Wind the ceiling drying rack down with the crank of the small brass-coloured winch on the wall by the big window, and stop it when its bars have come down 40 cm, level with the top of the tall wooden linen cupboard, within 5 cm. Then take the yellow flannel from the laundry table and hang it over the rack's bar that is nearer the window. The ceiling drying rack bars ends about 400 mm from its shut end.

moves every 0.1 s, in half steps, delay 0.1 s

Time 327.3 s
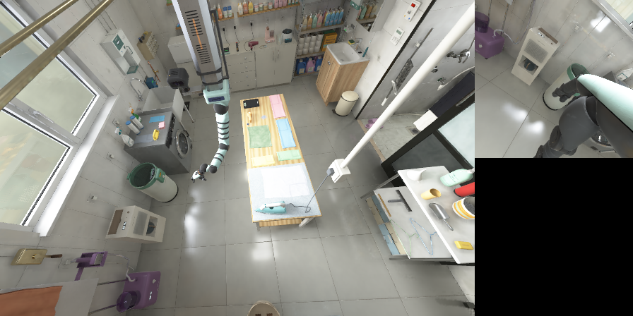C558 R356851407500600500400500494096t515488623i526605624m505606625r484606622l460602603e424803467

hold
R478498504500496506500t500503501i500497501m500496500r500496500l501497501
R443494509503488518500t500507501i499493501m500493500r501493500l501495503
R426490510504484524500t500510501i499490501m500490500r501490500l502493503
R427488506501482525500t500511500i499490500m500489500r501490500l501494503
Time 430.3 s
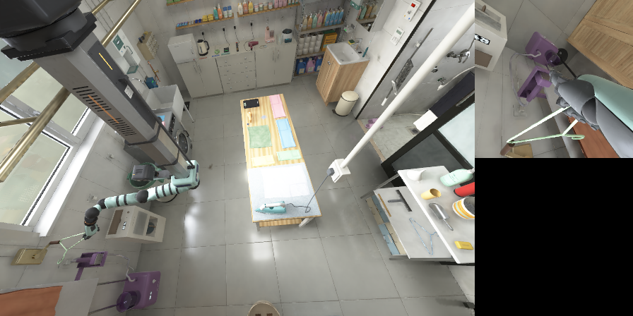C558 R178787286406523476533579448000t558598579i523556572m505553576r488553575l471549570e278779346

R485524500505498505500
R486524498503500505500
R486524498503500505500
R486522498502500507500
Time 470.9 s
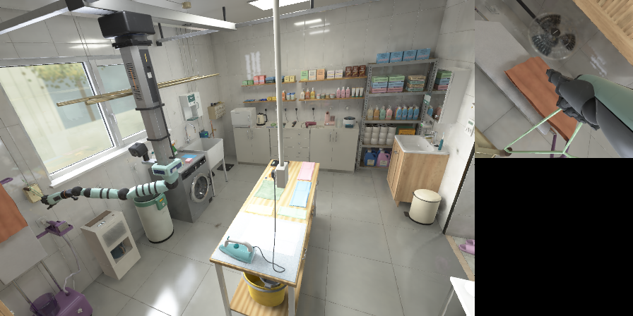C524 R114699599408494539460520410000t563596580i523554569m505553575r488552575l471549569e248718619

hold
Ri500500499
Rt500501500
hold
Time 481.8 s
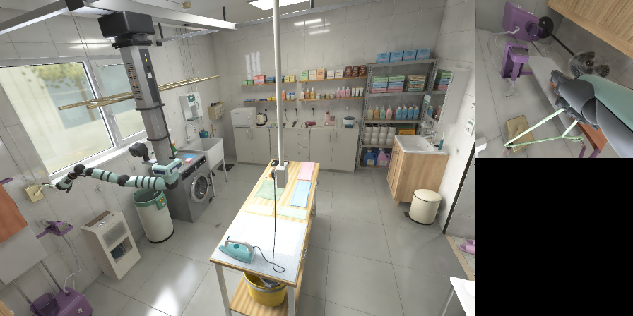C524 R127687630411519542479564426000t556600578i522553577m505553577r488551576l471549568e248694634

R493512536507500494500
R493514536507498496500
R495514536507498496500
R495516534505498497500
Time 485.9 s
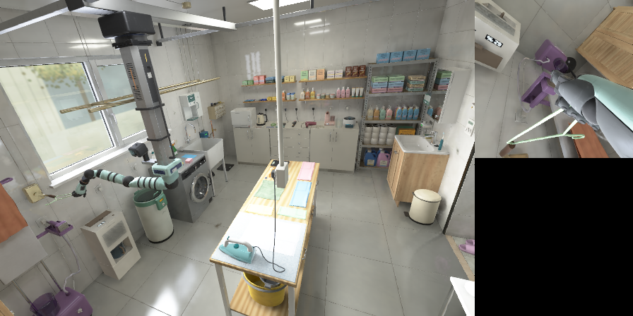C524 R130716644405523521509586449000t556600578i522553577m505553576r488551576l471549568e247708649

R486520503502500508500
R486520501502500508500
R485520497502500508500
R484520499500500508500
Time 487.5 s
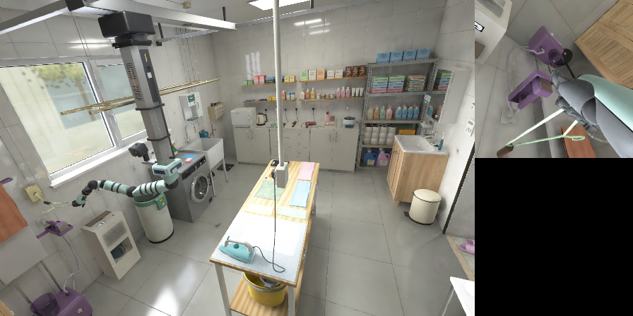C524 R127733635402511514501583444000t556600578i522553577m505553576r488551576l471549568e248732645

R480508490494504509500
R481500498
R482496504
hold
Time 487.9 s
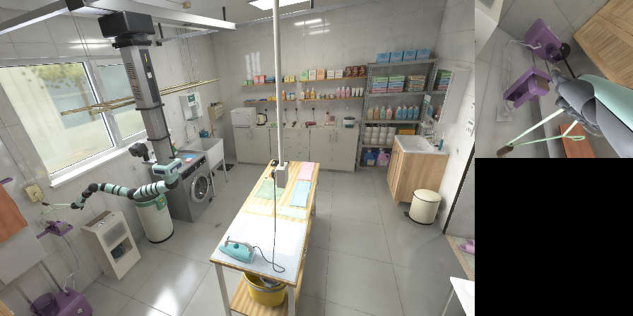C524 R126736632401508514498581441000t556600578i522553577m505553576r488551576l471549568e249735644

hold
R482498502497502507500
R478502494494504509500
R476504491494504509500
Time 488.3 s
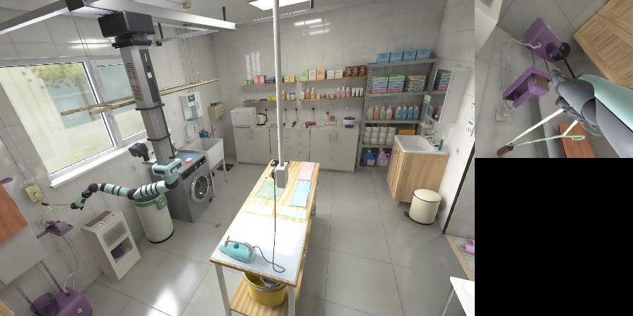C524 R125736631401506513497580440000t556600578i522553577m505553576r488551576l471549568e249737644

R475504489494504509500
R476502491494504509500
R476500491494504509500
R475500489492506510500
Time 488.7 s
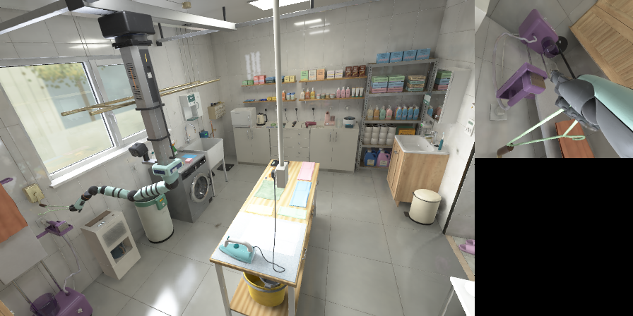C524 R123739627401503513494577436000t556600578i522553577m505553576r488551576l471549568e250739642

R475498489492506510500
R475498489494506509500
R473496489494506509500
R473494489494506509500
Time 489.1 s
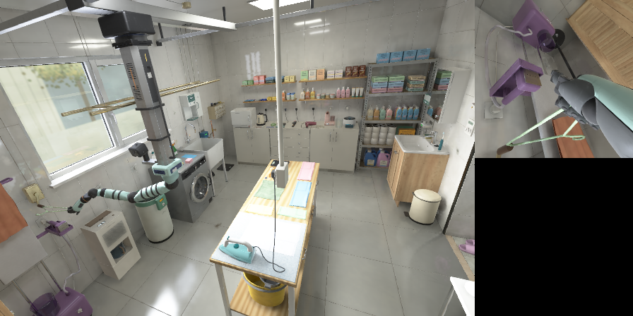C524 R122740623401499514490573433000t556600578i522553577m505553576r488551576l471549568e250741639

R474492491494506509500
R474490491494506509500
R473490489494506509500
R473490489494506509500
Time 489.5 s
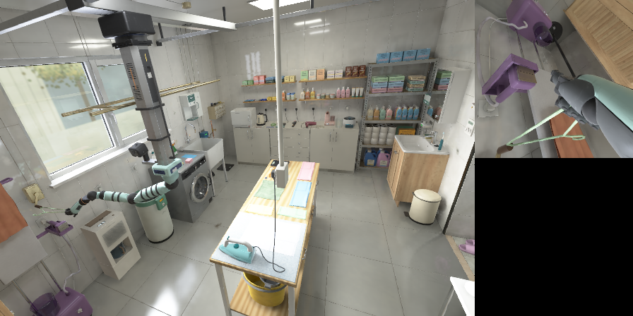C524 R120740619401495515486570430000t556600578i522553577m505553576r488551576l471549568e250742636

R474488491494508509500
R474486491494508509500
R474484491494508509500
R474482493494508509500
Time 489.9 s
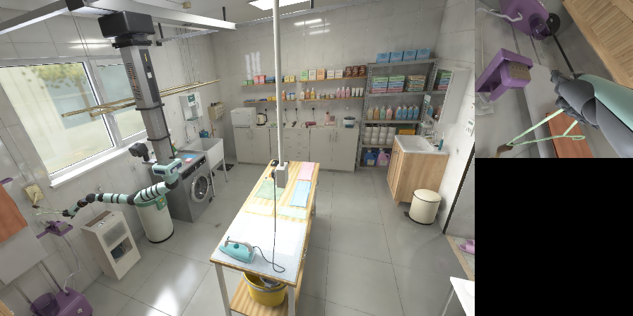C524 R118740614402491517482566427000t556600578i522553577m505553576r488551576l471549568e251742633

R474482495495508507500
R476482501
hold
hold
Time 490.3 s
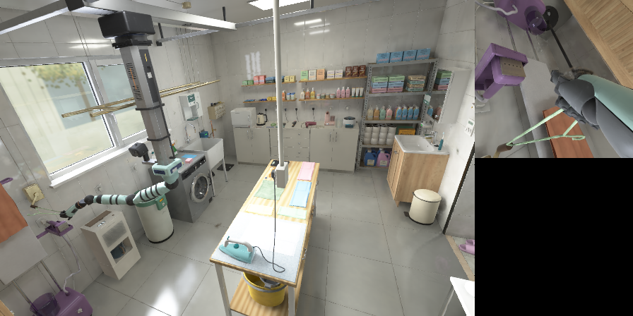C524 R117739611402490518480564426000t556600578i522553577m505553576r488551576l471549568e250741631

hold
R484482499494508501500
R485480487490510500500
R487478478489510498500
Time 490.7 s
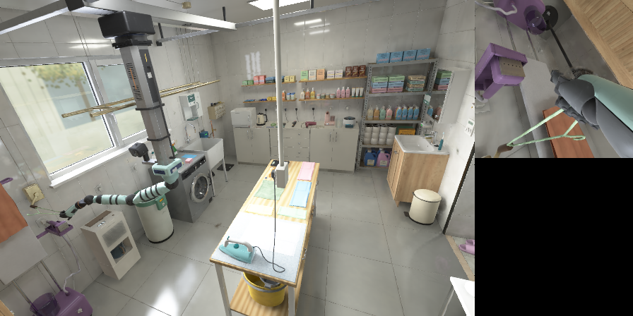C524 R116738609403491521479562424000t556600578i522553577m505553576r488551576l471549568e250740629

R494482479489508496500
R501488485493506497500
R506496491500502498500
R504496479t501499501
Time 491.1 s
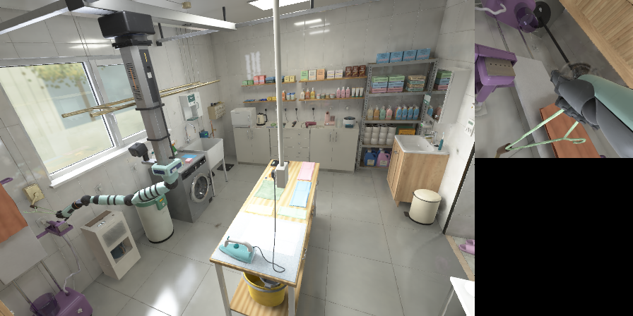C524 R116736606403495524477558422000t556600578i522553577m505553576r488551575l471549568e250739626

R495490468t502499501
R493490477
Rt502499500
hold
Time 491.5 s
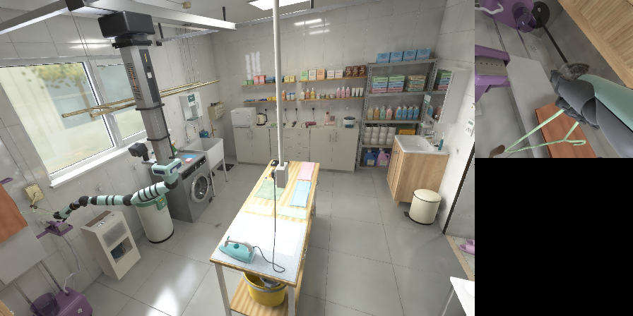C524 R116735601403495524478559422000t557599579i522553577m505553576r488551575l471549568e250736624

Rt501499500
R500502502
R509514525501500496500
R515526544505500493500t501500500
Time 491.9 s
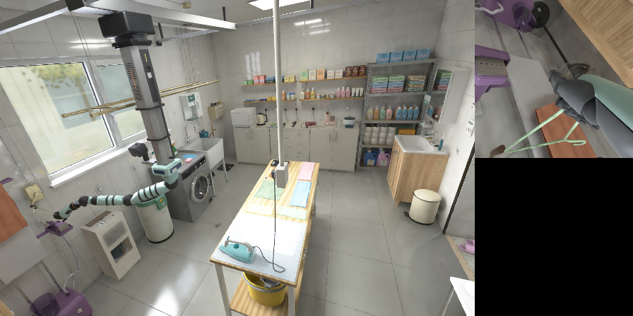C524 R116735602403496524478559422000t558598579i522553577m505553576r488551575l471549568e250738625

R509522535
R500506510
R496498499
R494498501
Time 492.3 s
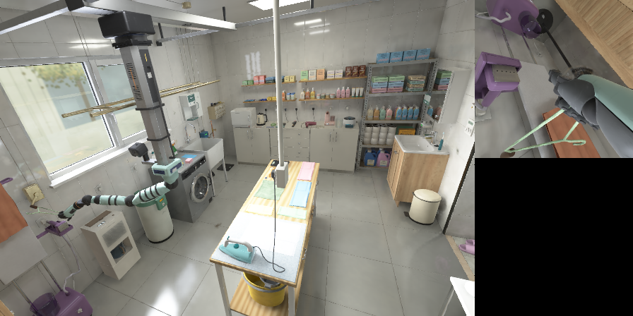C524 R118739607403498524480561423000t559598579i522553577m505553576r488551575l471549568e250741627

R495498505
R493496506
R493498508498502502500
R493498514499502504500
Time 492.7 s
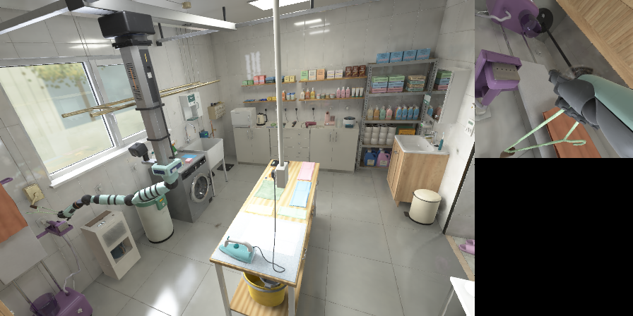C524 R117738608403498524480561423000t559598579i522553576m505553576r488551575l471549568e250739628

R490498520501502506500
R489500525504500507500t499500500
R488500529506500509500
R486500530508500511500
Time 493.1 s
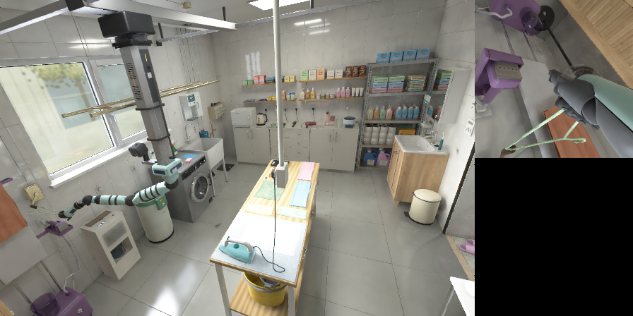C524 R117740611403493522478562425000t559598579i522553576m505553576r488551575l471549568e251742630

R481494518504502511500
R475488507500506510500t499501500
R473482498496508509500
R473476496494508509500
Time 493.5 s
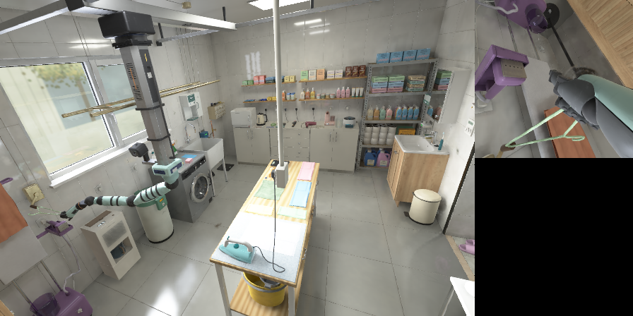C524 R117741610403488522475562426000t558599579i522553576m505553576r488551576l471549568e251743629

R473474496494508509500
R471472498495508507500
R471470498495508507500
R473468498494510509500
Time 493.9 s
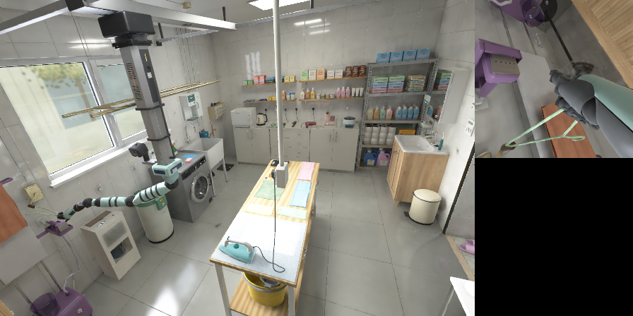C524 R115739606404486524473559424000t557599579i522553576m505553576r488551576l471549568e250739626

R473468499493510508500
R474468501493510508500
R474464503493510508500
R475466505491510508500
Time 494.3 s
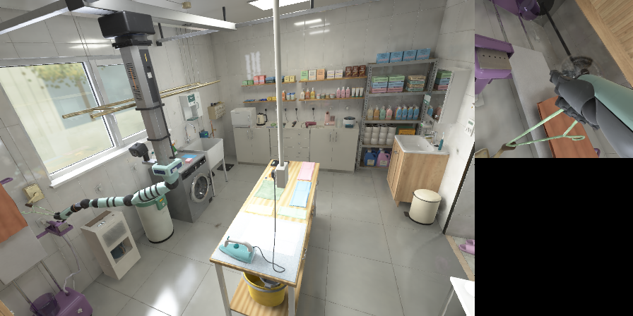C524 R113735602405484528468555422000t557599579i522553576m505553576r488551576l471549568e250735622

R475464505491510508500
R475464509493510508500
hold
R482478522497508505500
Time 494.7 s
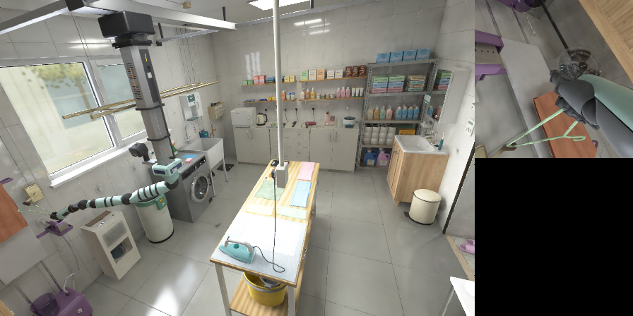C524 R112732599406483530466551421000t557599579i522553576m505553576r488551576l471549568e249730620

hold
hold
R485474528491504504500m500500499
R484466532485500505500
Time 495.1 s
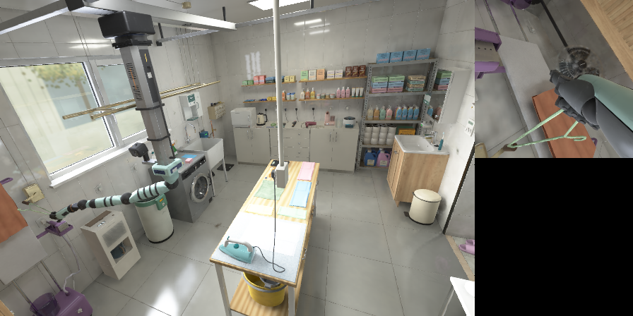C524 R112731599406482530465549420000t557599579i522553576m505553576r488551576l471549568e249731621

R484466532487502505500
R481464526491506506500
R480466523
R479464525495508505500
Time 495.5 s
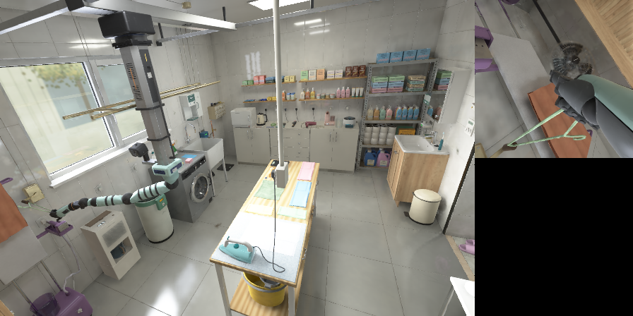C524 R112728600406483528467543416000t557599579i522553576m505553575r488551576l471549568e249731623

R481466524
R481468524497508505500
R480468523495510505500
R480468523
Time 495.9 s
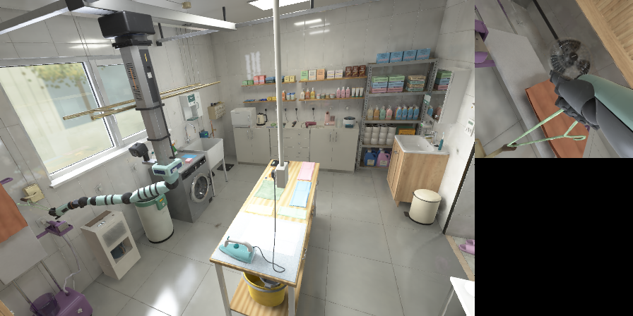C524 R112724600406481528466541415000t557599579i522553576m505553575r488551576l471549568e249730623

R482468520495510503500
R482466522493510506500
R482466520493510506500
R480468523493510504500
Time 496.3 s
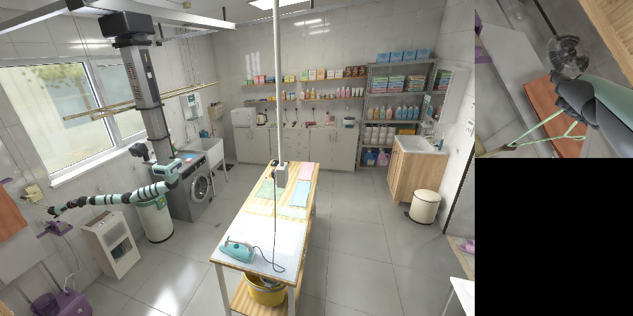C524 R112720600407480530464537414000t557599579i522553576m505553575r488551576l471549568e249729622

R482468522491510504500
R483468524491512504500
R483476524
R483480524496508503500
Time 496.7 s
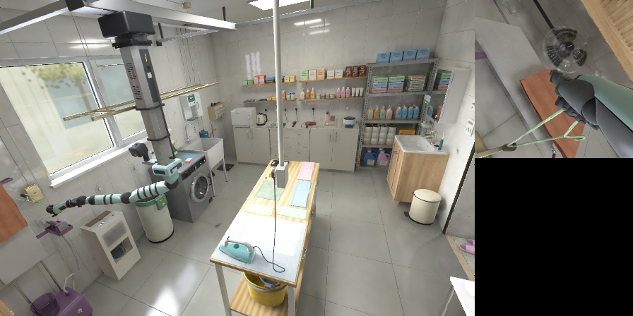C524 R112717599408480533462533414000t557599579i522553576m505553575r488551576l471549568e248728621

hold
hold
R482480522494510501500
R484472520490512502500
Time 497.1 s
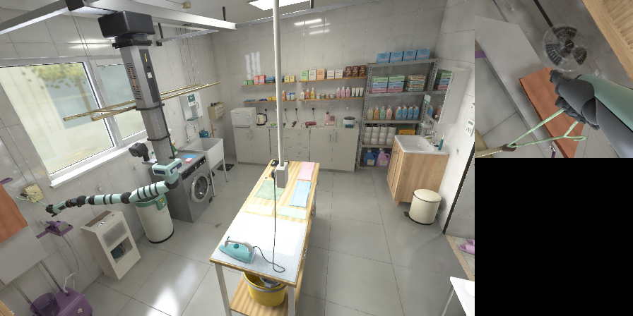C524 R112717600408480534461532413000t557599579i522553576m505553575r488551576l471549568e248728621

R484468520489510504500
R484470522489510504500
R485470524490512502500
R485468524488510502500
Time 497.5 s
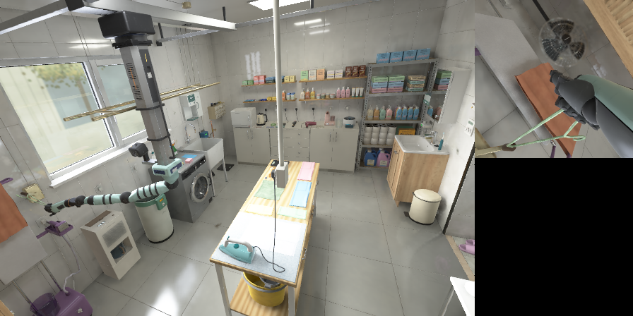C524 R112713599409481537459526413000t557599579i522553576m505553575r488551576l471549568e249726619

R486468523488510502500
R487470527488512502500
R487470525488512502500
R487470525488510502500
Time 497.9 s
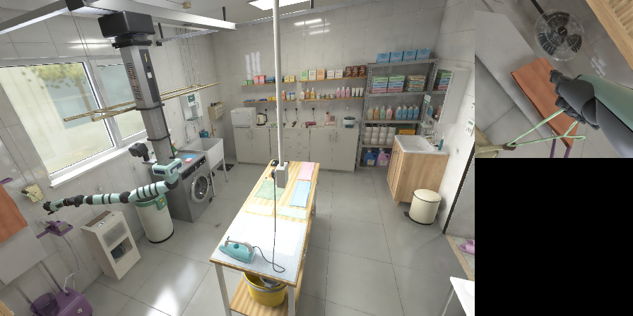C524 R112709598411483541456518412000t557599579i522553576m505553575r488551576l471549568e249725617

R487470527492510500500
R487468527494512499500
R489466527493512497500
R490470529495512497500
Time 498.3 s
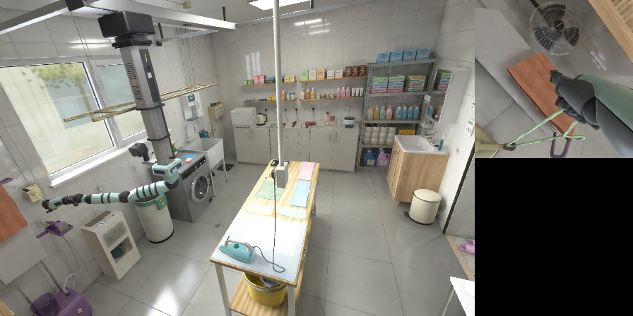C524 R112705598412485544454515413000t557599579i522553576m505553575r488551576l471549568e249722616

R490480529
hold
hold
hold
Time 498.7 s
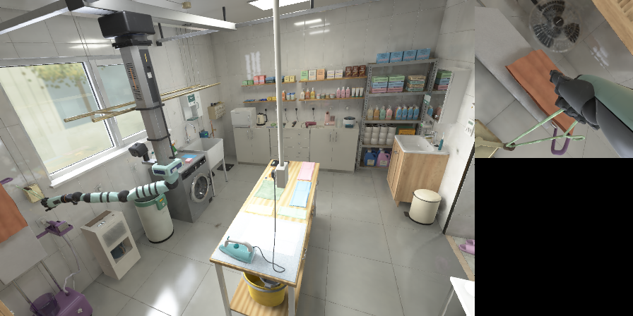C524 R113703599412487546452514413000t557599579i522553576m505553575r488551576l471549568e249721615

R489482525498508498500
R489474527497510495500
R492472528497510495500
R492474532497510496500
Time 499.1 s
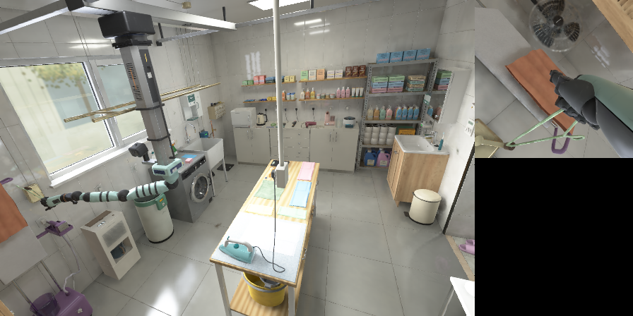C524 R113700599413489548451515414000t557599579i522553576m505553575r488551576l471549568e249717615

R495476534497508496500
R495476534499508496500
R495482536499508496500
R496480538499508496500
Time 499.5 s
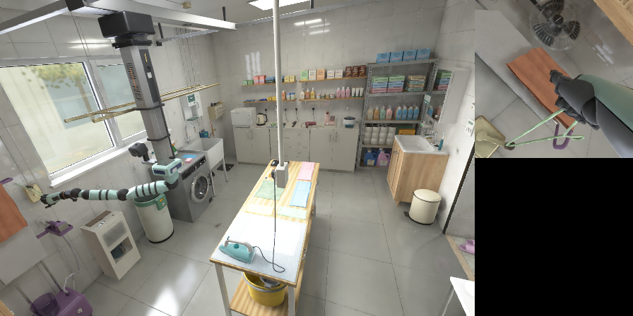C524 R114696601413493549450516415000t557599579i522553576m505553575r488551576l471549568e249717615

R494484538499508496500
R494484538499506496500
R494484540499506496500
R494484540499508496500
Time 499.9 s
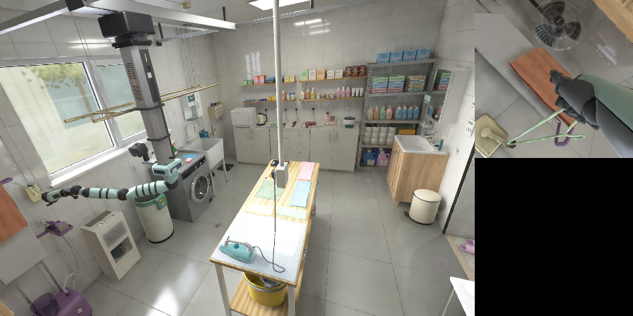C524 R116693604413496549451518415000t557599579i522553576m505553575r488551576l471549568e248717617

R494484540499508496500
R494486538
R490492533500508498500
R487496527
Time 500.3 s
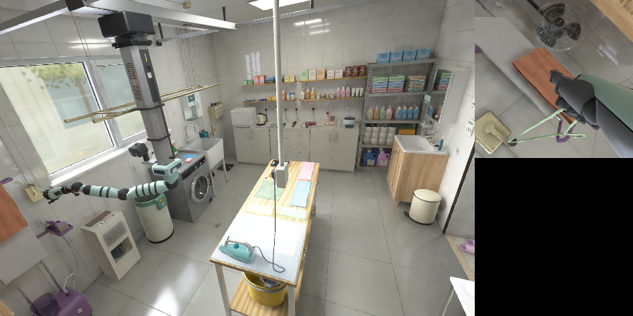C524 R118691607413499550451520415000t557599579i522553577m505553575r488551576l471549568e248717618

hold
hold
hold
R488494531500506498500t499500500
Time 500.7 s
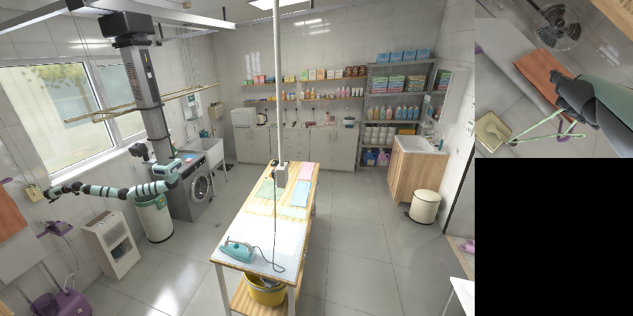C524 R118691607413499550451520415000t557599579i522553577m505553575r488551576l471549568e248717618

R490490539499506496500
R493488542501508496500
R493490544501508496500
R493492546501506494500
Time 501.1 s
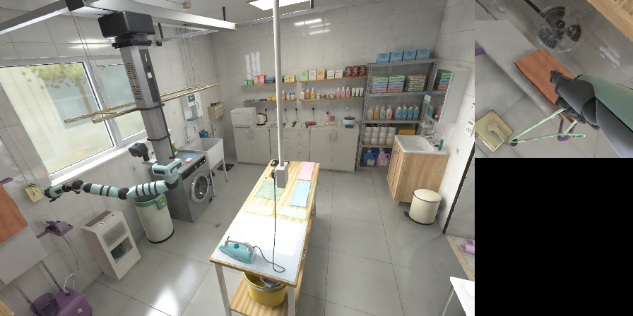C524 R119689610413501549452522415000t556599579i522553577m505553575r488551576l471549568e248717620

R493494546503506493500
R493494544503506493500
R493496544502506491500
R491494547504508491500
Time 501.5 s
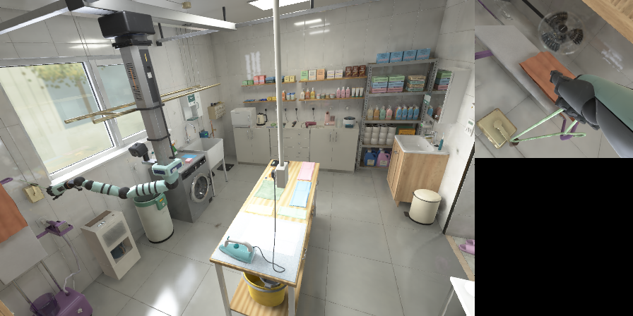C524 R121688614412504548455526415000t556599579i522553577m505554576r488552576l471549568e247717623

R491498545504508491500
R487500537
hold
R481504526
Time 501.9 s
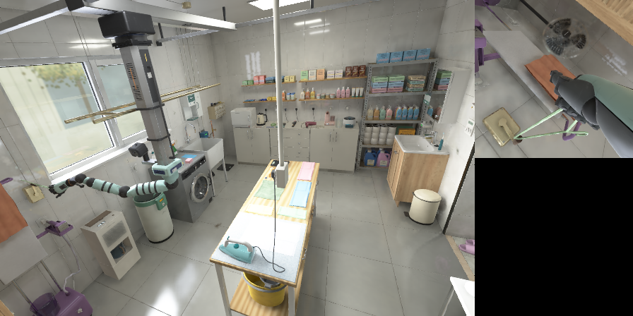C524 R123687617412506547457530415000t556599579i522553577m505554576r488552576l471549568e247716625

hold
R481504524498510498500
R476506513495512503500t499500500
R470508502493512508500
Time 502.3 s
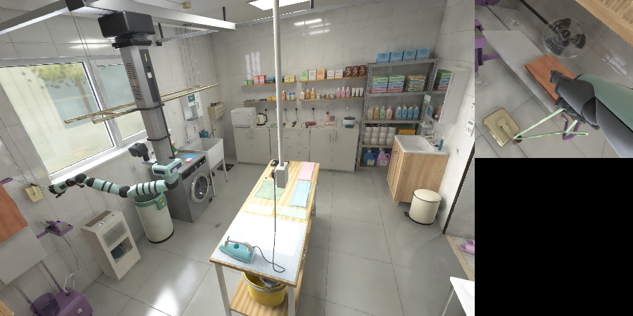C524 R122687616412505547456528415000t556599579i522553577m505554576r488552576l471549568e247717624

R469510498493512508500
R469510498493512508500
R469510498494510509500
R472510502496510509500t501500500
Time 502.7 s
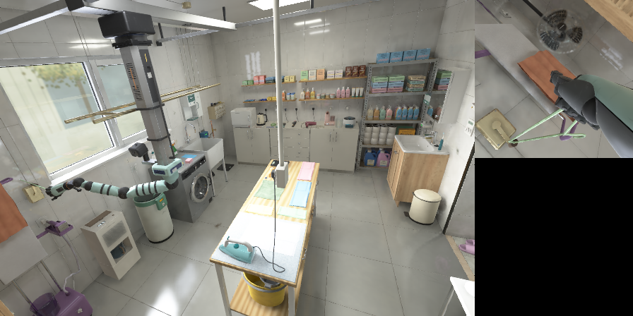C524 R119689610413502549452522415000t555599578i522553576m505553575r488551576l471549568e248716620

R481504516498508502500
R489494535502506498500
R495490544503504495500t501500500
R493492546503504493500
